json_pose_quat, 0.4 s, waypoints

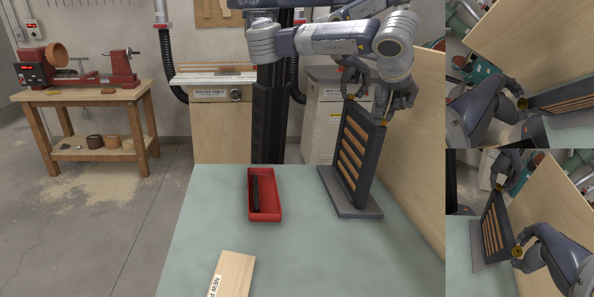R 572 -148 314, 0 0 -100, -31 95 0, 32, tips 15 23 124, 24 70 125, 6 70 125, -10 41 66, -21 39 60. L 382 -36 313, 0 0 -100, -29 -96 0, 33, tips 15 -23 124, 24 -71 125, 7 -71 125, -10 -40 66, -22 -39 59. Base. Camera 974 -790 578, -80 37 -47, 44 90 -3
{"right": {"position": [0.572, -0.148, 0.314], "rotation": [0.002, -0.158, 0.988, 0.000], "gripper": 0.032, "thumb": [0.015, 0.023, 0.124], "index": [0.024, 0.070, 0.125], "middle": [0.006, 0.070, 0.125], "ring": [-0.010, 0.041, 0.066], "little": [-0.021, 0.039, 0.060]}, "left": {"position": [0.382, -0.036, 0.313], "rotation": [0.000, -0.989, 0.148, 0.000], "gripper": 0.033, "thumb": [0.015, -0.023, 0.124], "index": [0.024, -0.071, 0.125], "middle": [0.007, -0.071, 0.125], "ring": [-0.010, -0.040, 0.066], "little": [-0.022, -0.039, 0.059]}, "base": [0.000, 0.000, 0.000]}

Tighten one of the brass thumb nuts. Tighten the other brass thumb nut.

{"right": {"position": [0.572, -0.149, 0.314], "rotation": [0.002, -0.157, 0.988, 0.000], "gripper": 0.030, "thumb": [0.015, 0.026, 0.124], "index": [0.024, 0.067, 0.125], "middle": [0.006, 0.068, 0.125]}, "left": {"position": [0.381, -0.037, 0.313], "rotation": [0.000, -0.989, 0.150, 0.001], "gripper": 0.031, "thumb": [0.015, -0.026, 0.124], "index": [0.024, -0.069, 0.125], "middle": [0.007, -0.068, 0.125], "little": [-0.021, -0.039, 0.059]}}
